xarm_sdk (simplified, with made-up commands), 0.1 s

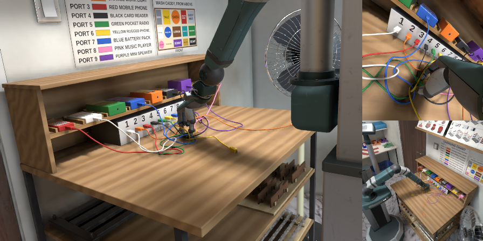R 177 660 800, -8 3 -100, 31 95 0, 14, tips 15 27 125, 15 68 126, 6 43 74. Base. Camera -647 7 1117, 75 61 -25, 61 -79 -8
arm.set_servo_cartesian([177.2, 659.9, 800.0, 179.9, -5.0, 161.7])
arm.set_gripper_position(123)
arm.move_thumb(14.7, 26.6, 124.7)
arm.move_index(14.8, 67.7, 125.8)
arm.move_middle(6.2, 43.3, 73.8)
base.move(0.0, 0.0, 0.0)

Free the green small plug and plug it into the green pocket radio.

arm.set_servo_cartesian([178.8, 658.9, 805.7, 179.9, -4.9, 161.7])
arm.set_gripper_position(143)
arm.move_thumb(14.9, 25.5, 124.9)
arm.move_index(14.5, 68.4, 125.7)
arm.move_middle(6.2, 43.2, 73.8)
base.move(0.1, 0.0, 0.0)
